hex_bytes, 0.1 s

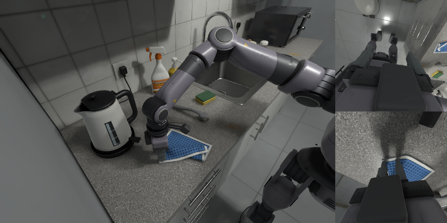R -48 490 344, 0 100 -1, -15 1 99, 25. L 335 249 55, 0 100 0, -70 0 72, 94. Camera 517, -3 64 77, 100 5 0

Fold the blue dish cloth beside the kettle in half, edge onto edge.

7FF801819800800800BC0800800800800800800000
